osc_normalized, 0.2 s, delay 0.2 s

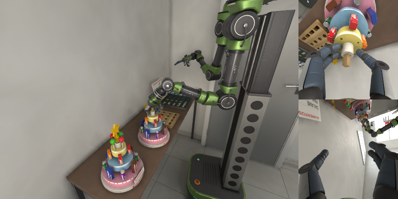R 428 -399 1226, 42 87 -25, -87 47 16, 100, tips 0 -59 146, 12 58 147, -12 58 147. L 509 278 1032, 25 -26 -93, 70 71 -1, 37, tips 0 28 146, 12 -27 146, -12 -27 147. Base. Camera 230 1056 1514, 32 -85 -42, -94 -34 -5

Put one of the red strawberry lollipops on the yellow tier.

[0.013, 0.048, -0.040, 0.212, -0.058, -0.029, -0.59, 0.000, 0.000, 0.000, 0.000, 0.000, 0.000, 0.000, 0.000, 0.000, 0.000, 0.000, 0.000, 0.000, 0.000, 0.000, 0.40, 0.000, 0.000, 0.000, 0.000, 0.000, 0.000, 0.000, 0.000, 0.000, 0.000, 0.000, 0.000]
